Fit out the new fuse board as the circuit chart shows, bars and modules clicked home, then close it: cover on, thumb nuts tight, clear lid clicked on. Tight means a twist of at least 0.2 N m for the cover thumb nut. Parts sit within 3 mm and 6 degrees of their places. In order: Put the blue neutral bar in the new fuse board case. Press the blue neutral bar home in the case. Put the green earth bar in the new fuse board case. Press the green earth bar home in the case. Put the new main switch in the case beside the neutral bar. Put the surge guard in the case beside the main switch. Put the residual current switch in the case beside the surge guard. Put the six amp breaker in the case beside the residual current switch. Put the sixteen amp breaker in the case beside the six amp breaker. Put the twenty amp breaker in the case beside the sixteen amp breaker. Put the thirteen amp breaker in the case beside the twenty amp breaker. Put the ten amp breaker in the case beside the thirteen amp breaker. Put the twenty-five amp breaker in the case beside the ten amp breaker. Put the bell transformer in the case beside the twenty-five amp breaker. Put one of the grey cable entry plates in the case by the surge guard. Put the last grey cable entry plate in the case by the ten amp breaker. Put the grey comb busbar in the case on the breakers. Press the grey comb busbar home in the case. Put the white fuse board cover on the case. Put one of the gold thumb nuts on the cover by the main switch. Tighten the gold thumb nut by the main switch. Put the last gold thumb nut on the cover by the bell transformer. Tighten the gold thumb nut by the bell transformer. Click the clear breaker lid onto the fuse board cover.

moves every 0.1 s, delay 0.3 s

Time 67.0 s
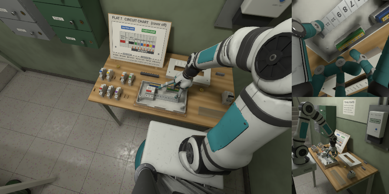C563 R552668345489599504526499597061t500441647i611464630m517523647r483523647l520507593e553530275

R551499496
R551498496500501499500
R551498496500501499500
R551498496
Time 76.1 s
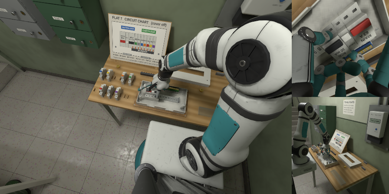C563 R518671344490599502524500597038t500463647i611464630m512519647r488519647l520507593e543532279

R501509497t500510498m499493498
R500504496t500514498m498494498r499494502
R500499496
R501498496
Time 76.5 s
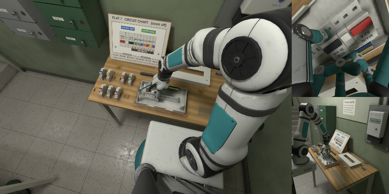C563 R518673345490599502524500597038t500459646i611464630m512515647r488515645l520507593e542533281

hold
hold
Rt500488499m505506500r495506500
Rt500473498m506508499r494508499
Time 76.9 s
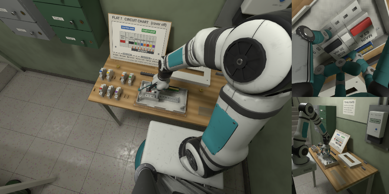C563 R518672345491600502523500597037t500460647i611464630m512517648r489516648l520507593e543532279

Rt500471499
R501501498500500500500t500478498m504506500r493509500
Rt500496500m500500501r494507502
Rt500504501r495506504
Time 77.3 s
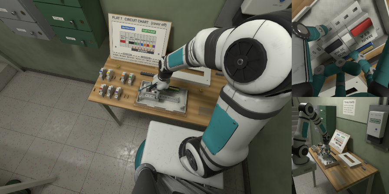C563 R518672344490600502523500597056t500444647i611464630m516521647r486520647l520507593e543532279

Rt500507501m498497501r500499503
Rr504493501
Rr505492501
Rr505492501
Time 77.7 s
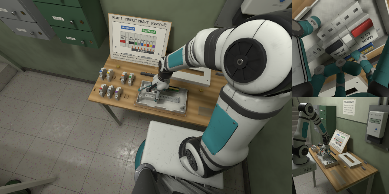C563 R519672344491600502523500597066t500434647i611464630m517523648r483524647l520507593e543532280

Rr505493500
Rr502497500
R499501497r501501499
R499492498r498506499
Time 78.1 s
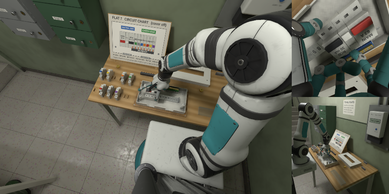C563 R519672345491600503523499597059t500437647i611464630m516522648r487518649l520507593e543532279

R497482500r496509499
R490476507r495508499
R481477515t500502500m500500499r497503499
R471485523m500501499r499499499
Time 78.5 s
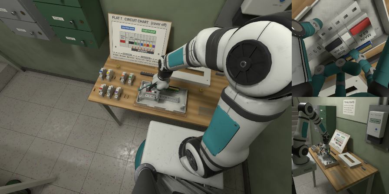C563 R518669344491600502523500597060t500437647i611464630m516522648r487520649l520507593e543531278

R466495528t500503500r500497499
R464500529500500501500m501501499
R463500529
R463500529
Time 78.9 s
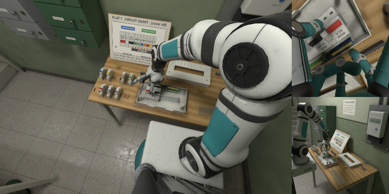C563 R508662353491600502523500597063t500439647i611464630m516522647r483525647l520507593e541532278

R464501529
R464501529
R465502527501500501500
R471505522
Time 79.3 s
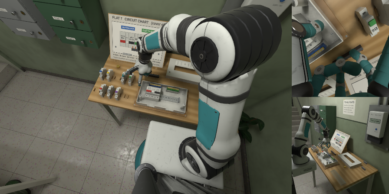C563 R492662366490600502523501597062t500440647i611464630m517523647r483523647l520507593e533538289

R479508516
R488509509
R496509503
R500505500
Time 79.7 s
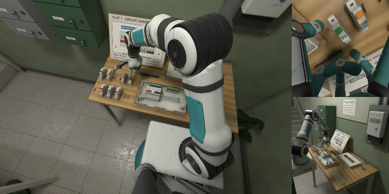C563 R478665377490599502524500597062t500440647i611464630m517523647r483523647l520507593e526546299

hold
hold
Rm494492501r506492500
hold
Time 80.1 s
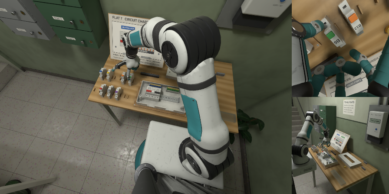C563 R476668379490599502524500597062t500440647i611464630m517523647r483523647l520507593e523549302

Rm494492500r506492500
Rm496495499r504495499
hold
hold
Rr501499500
